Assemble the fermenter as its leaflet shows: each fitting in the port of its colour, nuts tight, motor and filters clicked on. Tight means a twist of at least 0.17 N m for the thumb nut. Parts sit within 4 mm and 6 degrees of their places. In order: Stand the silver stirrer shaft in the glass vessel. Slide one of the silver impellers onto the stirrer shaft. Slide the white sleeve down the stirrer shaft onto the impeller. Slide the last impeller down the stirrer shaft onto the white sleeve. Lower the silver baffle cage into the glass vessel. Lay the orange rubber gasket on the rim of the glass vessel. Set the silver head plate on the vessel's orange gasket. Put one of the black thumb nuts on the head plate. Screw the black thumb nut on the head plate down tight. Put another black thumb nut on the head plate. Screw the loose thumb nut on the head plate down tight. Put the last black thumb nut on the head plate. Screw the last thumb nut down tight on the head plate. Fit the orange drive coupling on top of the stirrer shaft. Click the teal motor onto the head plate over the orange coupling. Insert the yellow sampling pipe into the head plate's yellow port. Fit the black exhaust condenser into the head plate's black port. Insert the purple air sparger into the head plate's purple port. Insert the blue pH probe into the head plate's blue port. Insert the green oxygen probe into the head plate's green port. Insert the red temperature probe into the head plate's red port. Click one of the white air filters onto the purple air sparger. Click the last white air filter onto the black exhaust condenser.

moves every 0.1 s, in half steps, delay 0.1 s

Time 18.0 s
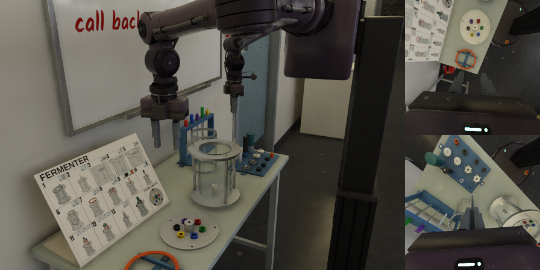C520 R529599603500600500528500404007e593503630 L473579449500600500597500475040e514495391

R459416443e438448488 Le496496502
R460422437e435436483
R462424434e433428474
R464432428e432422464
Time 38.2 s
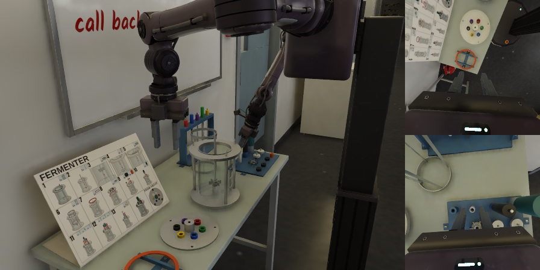C520 R541653621469593517548500588030e598522627 L473579449500600500597500475040e514495391

R500538500
R503522499
hold
hold
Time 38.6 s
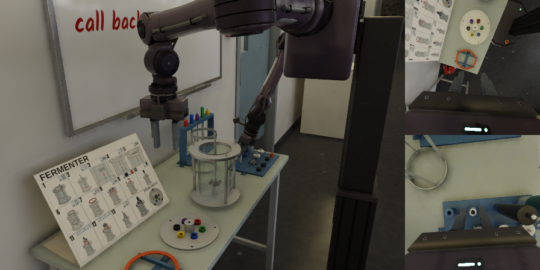C520 R540662620469593517548500588030e594528624 L472579449500600500597500475040e514495391

R502498501502500501470
hold
hold
hold
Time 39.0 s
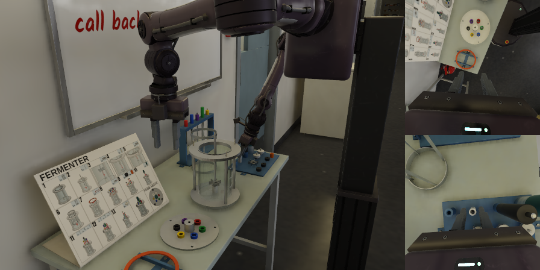C520 R541662621468593518548500588023e594528624 L473579449500600500597500475040e514495391

hold
hold
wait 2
R499470497
R492440490
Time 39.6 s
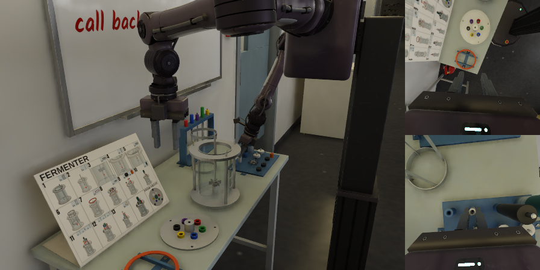C520 R541661621468593518548500588015e594528624 L472579449500600500597500475040e514495391

R475426476
R461422462
R452420453
R452424449e486474507
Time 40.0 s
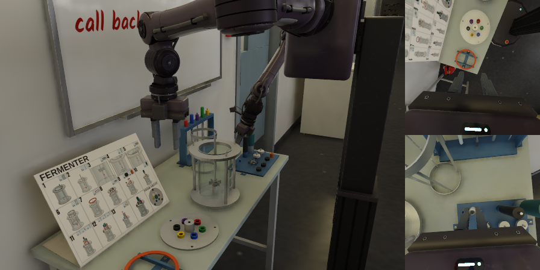C520 R534644615468593518548500588015e598520627 L473579449500600500597500475040e514495391

R454426447e476480503
R456428444e473486501
R457430438e467492499
R460430434e457496495
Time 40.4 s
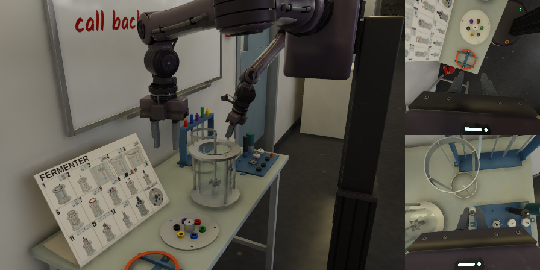C520 R523628602468593518548500588015e595516628 L472579449500600500597500475040e514495391

R461432433e450498493
R463436429e438500488
R468442423e429504481
R470444419e424504478
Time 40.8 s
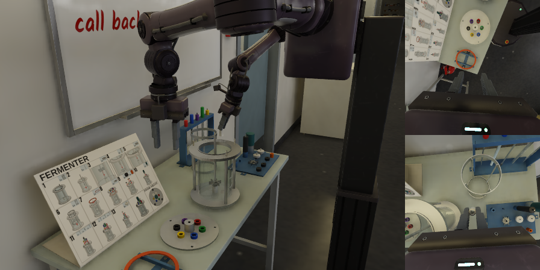C520 R515613587468593517548500588015e585515627 L472579449500600500597500475040e514495391

R475448416
R479450413
R484456410e404492450
R489460406e394468439
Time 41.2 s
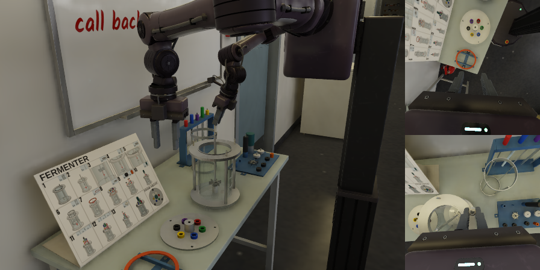C520 R509602568468593517548500588015e567516620 L472579449500600500597500475040e514495391

R495462407e394442431
R499464415e408434426
R503472435e435446439
R505480457e460460456
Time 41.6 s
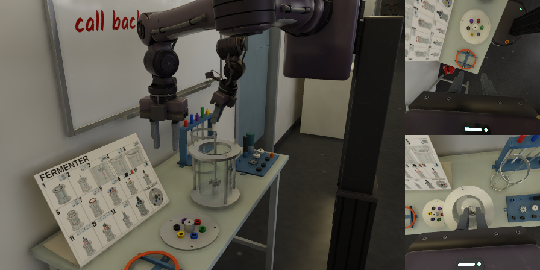C520 R507594548468593518548500588015e545505605 L472579449500600500597500475040e514495391

R506490480e481478475
hold
hold
hold
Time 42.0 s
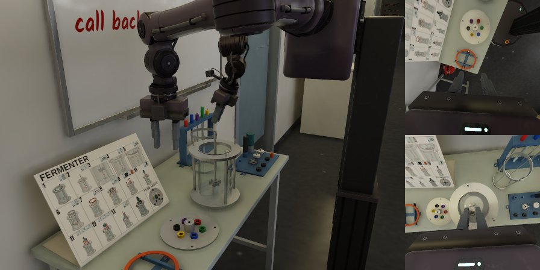C520 R507592544468593518548500588015e540500598 L472579449500600500597500475040e514495391

hold
hold
hold
hold
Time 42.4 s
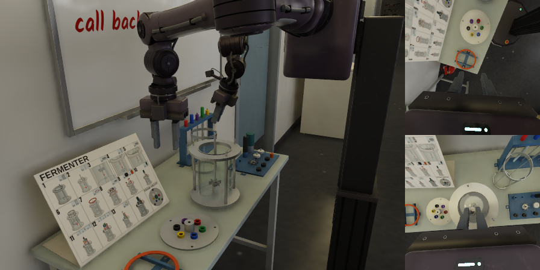C520 R507592544468593518548500588015e540500598 L472579449500600500597500475040e514495391

hold
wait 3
R503498502
hold
hold
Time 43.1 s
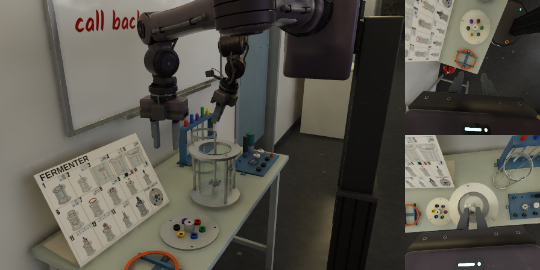C520 R507592544468593518548500588015e540500599 L472579449500600500597500475040e514495391

hold
R502512501e495496497
R502524501e489488491
R502530501e493500493
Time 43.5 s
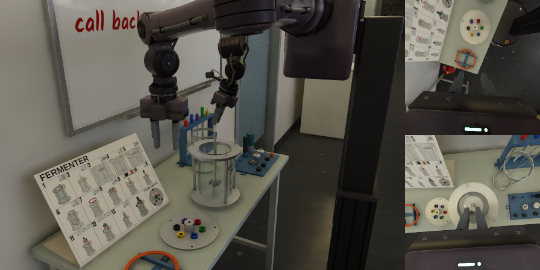C520 R507594544468593518548500588015e539500598 L472579449500600500597500475040e514495391

R502534501e497516498
R504550501e497528493
R504562501499500502500e501540496
R503568499e505552496
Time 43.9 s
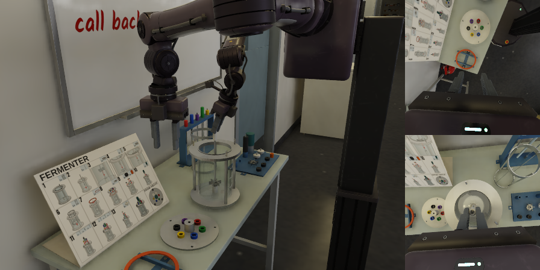C520 R507604544468593518548500588015e538502596 L472579449500600500597500475040e514495391

R503570502
R503568502
R503566499
R503568499
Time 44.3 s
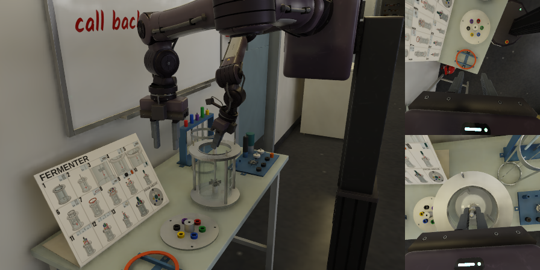C520 R507620544468593518548500588015e539513595 L472579449500600500597500475040e514495391

R502566501
R504556501
R504542501
R502522501
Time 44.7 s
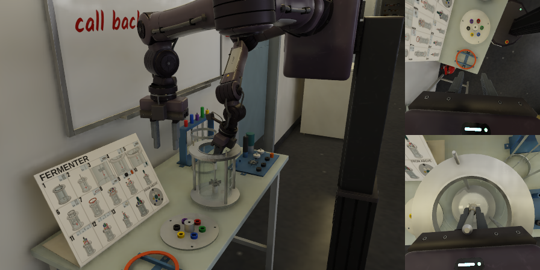C520 R507634544468593517548500588015e540521592 L472579449500600500597500475040e514495391

R502504501
hold
hold
hold
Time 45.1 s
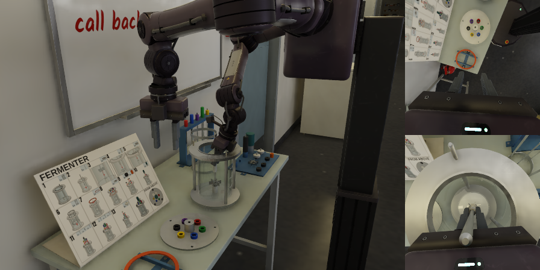C520 R507636544468593517548500588015e540522591 L472579449500600500597500475040e514495391

R502498501500500500511
hold
hold
hold
hold
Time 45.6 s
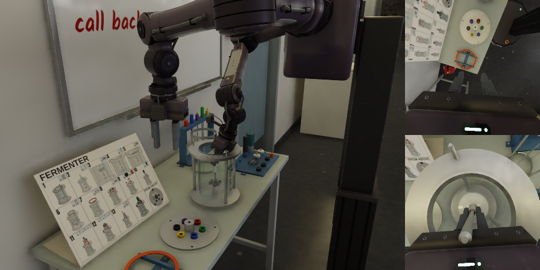C520 R507636544468593517548500588023e540522591 L472579449500600500597500475040e514495391

hold
hold
hold
R504474501
R504446501
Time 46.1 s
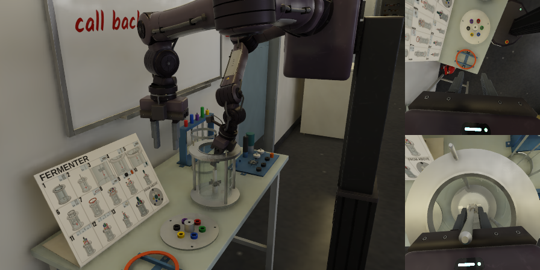C520 R507635544468593517548500588026e540522591 L472579449500600500597500475040e514495391

R502426501e494458516
R502414501e493450514
R502404501
R504402505
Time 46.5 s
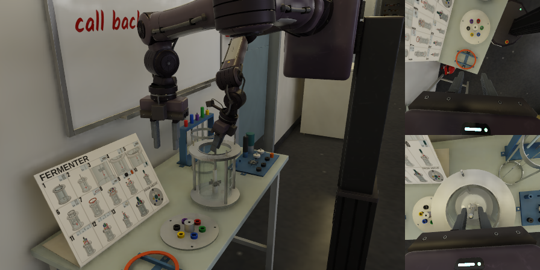C520 R507618544468593517548501588026e539514595 L472579449500600500597500475040e514495391

R506414523
R508436549500502500500
R515474575500504500500
R521508594501504498534
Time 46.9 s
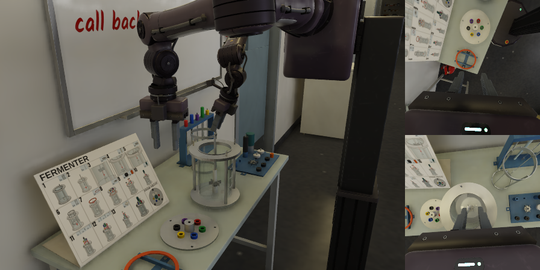C520 R508601551467593517549501587026e543503603 L472579449500600500597500475040e514495391

R528526598e567492565
R531532593500502500500e571494560
R537538588500504500500
R542542584500504500500e591522554
